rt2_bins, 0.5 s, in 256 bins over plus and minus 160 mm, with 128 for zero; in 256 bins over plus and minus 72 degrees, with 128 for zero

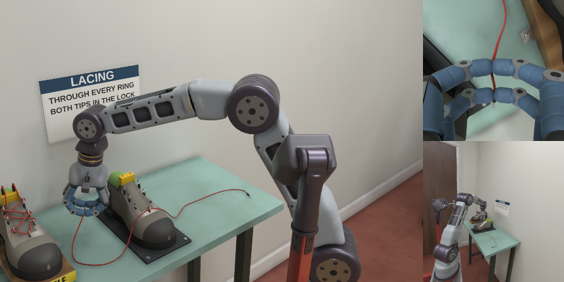R 741 463 78, 10 16 -98, 37 91 19, 0, tips 19 -7 131, 18 5 131, -18 8 129, -18 -7 129. Base. Camera -189 696 697, 76 -51 -41, -55 -84 2

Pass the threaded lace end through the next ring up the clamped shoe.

0 81 118 156 154 134 71 255 128 128 128 128 128 128 128 128 128 128 128 128 128 128 128
